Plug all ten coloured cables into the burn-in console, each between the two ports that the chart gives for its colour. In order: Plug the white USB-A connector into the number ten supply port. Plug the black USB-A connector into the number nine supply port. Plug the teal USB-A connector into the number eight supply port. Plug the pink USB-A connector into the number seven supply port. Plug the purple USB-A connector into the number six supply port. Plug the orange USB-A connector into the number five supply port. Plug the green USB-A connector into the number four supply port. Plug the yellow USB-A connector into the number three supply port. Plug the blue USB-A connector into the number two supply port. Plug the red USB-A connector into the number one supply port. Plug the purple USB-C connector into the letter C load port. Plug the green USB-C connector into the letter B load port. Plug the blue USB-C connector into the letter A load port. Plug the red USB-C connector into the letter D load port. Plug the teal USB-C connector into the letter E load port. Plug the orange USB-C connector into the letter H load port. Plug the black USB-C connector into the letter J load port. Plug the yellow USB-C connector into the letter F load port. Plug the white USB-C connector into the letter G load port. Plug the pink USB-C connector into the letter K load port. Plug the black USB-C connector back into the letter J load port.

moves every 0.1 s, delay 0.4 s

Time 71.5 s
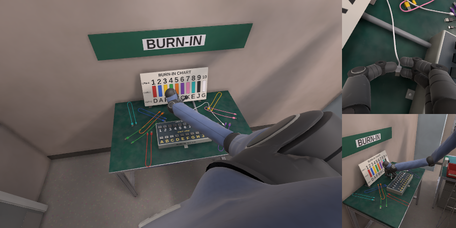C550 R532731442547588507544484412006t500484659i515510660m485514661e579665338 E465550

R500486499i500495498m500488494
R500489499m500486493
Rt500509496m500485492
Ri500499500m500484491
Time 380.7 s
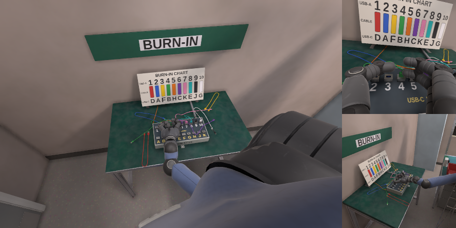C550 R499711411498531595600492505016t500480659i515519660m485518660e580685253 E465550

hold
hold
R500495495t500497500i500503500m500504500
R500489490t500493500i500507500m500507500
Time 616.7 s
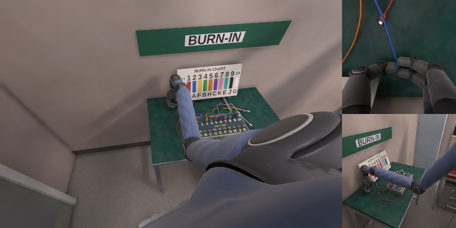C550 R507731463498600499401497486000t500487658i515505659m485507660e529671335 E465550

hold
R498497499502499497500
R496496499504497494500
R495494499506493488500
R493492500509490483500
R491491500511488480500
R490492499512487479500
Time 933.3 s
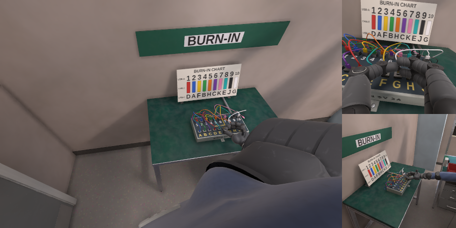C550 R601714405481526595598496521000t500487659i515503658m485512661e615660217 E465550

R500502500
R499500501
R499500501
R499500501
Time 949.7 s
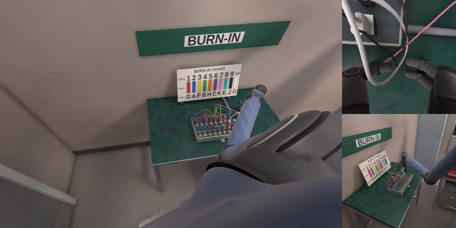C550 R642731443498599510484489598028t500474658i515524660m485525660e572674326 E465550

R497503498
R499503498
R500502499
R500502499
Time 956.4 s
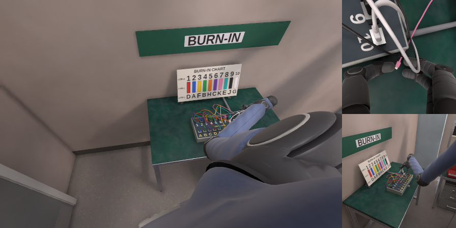C550 R639734437473592527520478596018t500479659i515519660m485519660e554671336 E465550

Rt500500501
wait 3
R499498499
R498498499
R497499499t500505500i500495500m500495500
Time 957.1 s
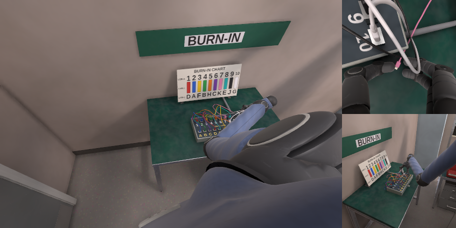C550 R639734437473592527520478595018t500479659i515519660m485519660e554671336 E465550

hold
Ri500495500m500495500
Rt500504500i500495500m500495500
Ri500495500m500495500
Rt500504500i500494500m500495500
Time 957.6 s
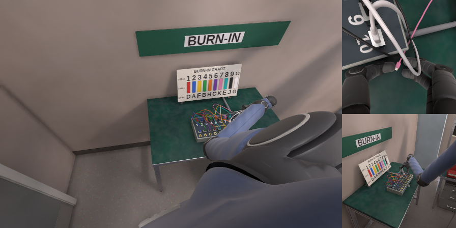C550 R638734437473592527520478595011t500483659i515517660m485516660e554671336 E465550

Rt500501500i500494499m500495500
Rt500499500i500494499m500499500
Rt500499499i500493499m500501500
Ri500493499
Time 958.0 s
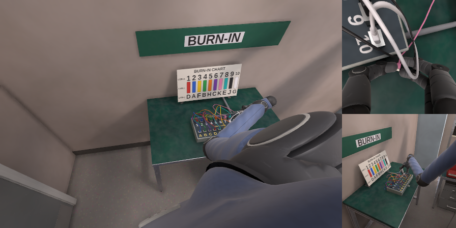C550 R638734437473592527520478595003t500486659i515512661m485511660e554671336 E465550

Rt500501499i500496499m500499500
Rt500504498i500498497m500497499
Rt500506497i500497496m500496498
Rt500507497i500496497m500495498
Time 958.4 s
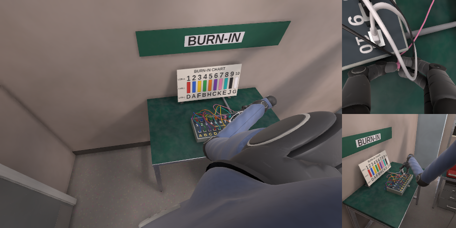C550 R638734437473592527520478595003t500484659i515508662m485511660e554671336 E465550

Ri500495497
hold
R499499499
hold
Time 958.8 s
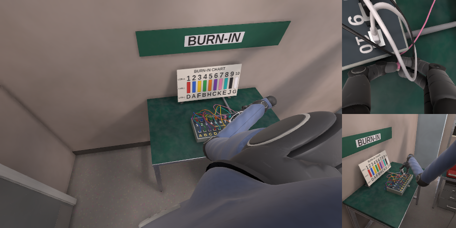C550 R638734437473592527520478595000t500486659i515508660m485509660e554671336 E465550

hold
hold
hold
hold
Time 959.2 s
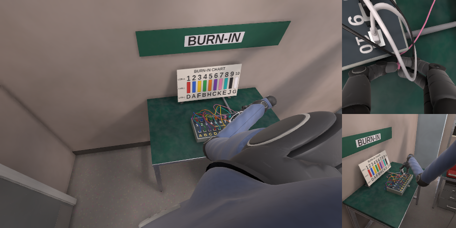C550 R638734437473592527520478595000t500486659i515508660m485509659e554671336 E465550

hold
R500499498
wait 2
R500499499500500501500
R501498499t500508496i500493497m500495498
R503498498t500508495
R505497497m500494498
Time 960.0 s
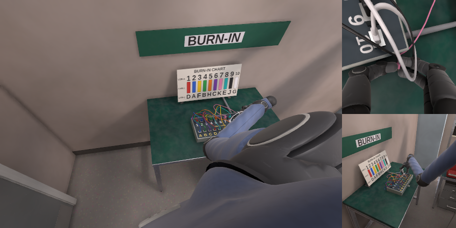C550 R638734437473592527520478595000t500486659i515508660m485509659e554671336 E465550

R506497497t500508495
R506497498t500509495i500494497
R506497498
R505497497
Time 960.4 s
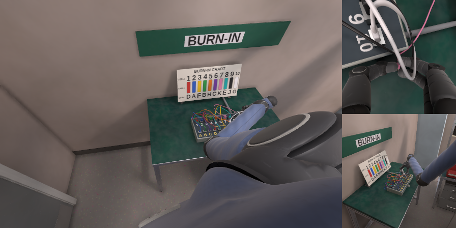C550 R639734437472592527520478596000t500486660i515506660m485508659e555671337 E465550

R505498497
R505498497
R505498497
R505498496
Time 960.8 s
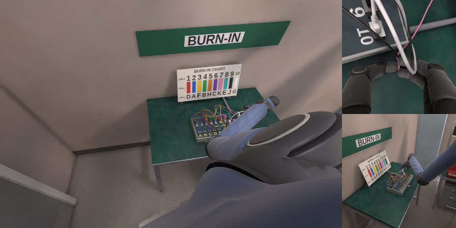C550 R642734436472592527520478595000t500486660i515505660m485508659e556670337 E465550

R505498496
R505498497
R505498497
R505498496
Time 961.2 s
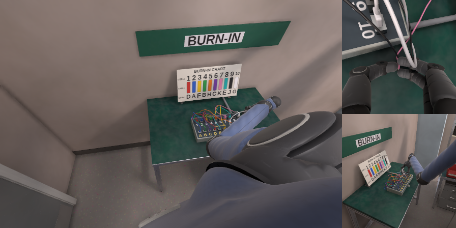C550 R644734435472592527520478595000t500486660i515505660m485507659e558670337 E465550

R505498496
R504498497
hold
hold
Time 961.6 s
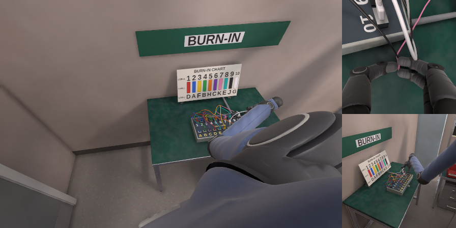C550 R646734434472592527520478596000t500486660i515505660m485507659e559670337 E465550

hold
R501498498500503500500
R503498496500507500500
R504498495500510500500
R504498496500512499500
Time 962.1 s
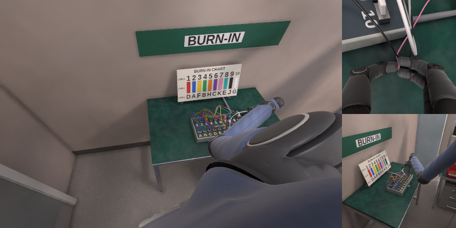C550 R647734434472592527520478596000t500486660i515505660m485507659e560670337 E465550

R504499496500512499500
R504499496500512500500
R505498496501512500500
R504498496500512500500
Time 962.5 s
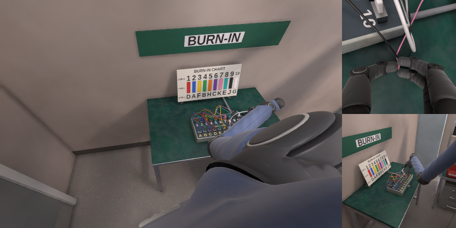C550 R649734433475592530531478593000t500486660i515505660m485507659e558671336 E465550

R504498496500512499500
R504499496500512499500
R504499496500512500500
R499498499500498500500
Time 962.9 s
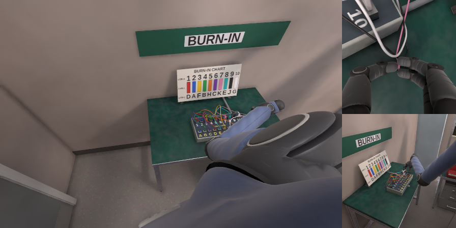C550 R651734432481592534547478585000t500486660i515505660m485507659e555672335 E465550

hold
hold
hold
hold
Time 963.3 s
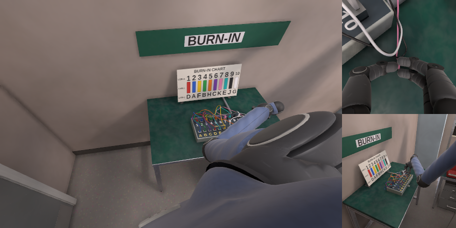C550 R653734431487592536560478577000t500486660i515505660m485507659e553672335 E465550

hold
hold
hold
R502498498497499498500
R504497497493498496500
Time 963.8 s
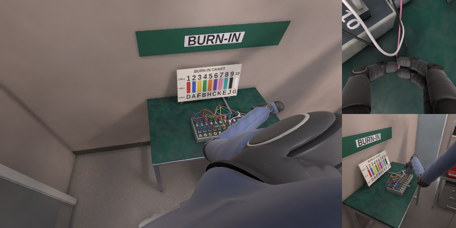C550 R652734431485592535555478581000t500486660i515505660m485507659e553672335 E465550

R505498496492497496500t500508495
R504498496492496496500i500496498
R504498497492496496500
R505498497491496496500t500507495
R506499496489495495500
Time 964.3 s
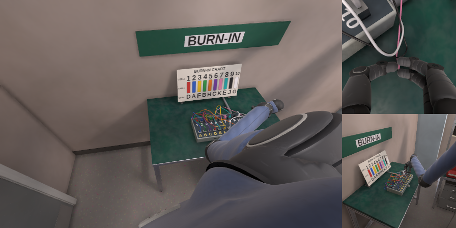C550 R653734431488595529553481583000t500486660i515505660m485507659e560674329 E465550

R507499495487495493500m500496499
R506500496489496494500
R504499497493497497500i500497498
R501499498t500504496i500501499m500500499
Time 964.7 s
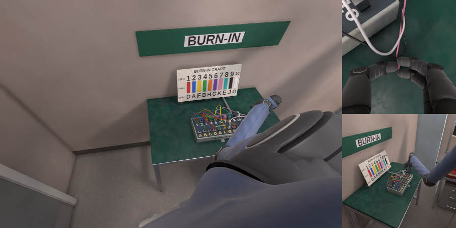C550 R655734429493599515546490588000t500486660i515505660m485507659e573675323 E465550

R500499498t500498497i500509500m500506500
Rt500494499i500513501m500511501
Rt500493499i500513501m500511501
hold
